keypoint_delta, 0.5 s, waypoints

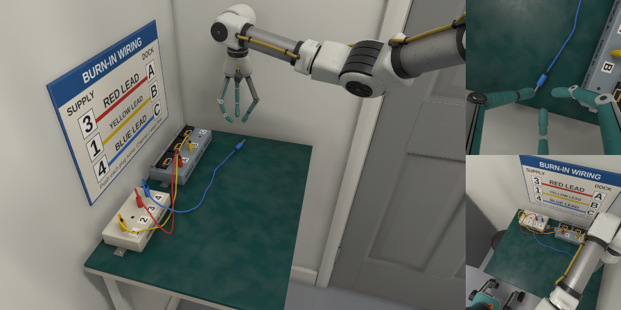R 13 552 924, 0 100 -1, -87 0 49, 31, tips 0 -22 199, 19 11 200, -19 11 200. Base. Camera 669, 0 60 80, 100 0 0

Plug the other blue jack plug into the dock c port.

R499605499500499500500499502t500501500i498499500m502499500 B500500500
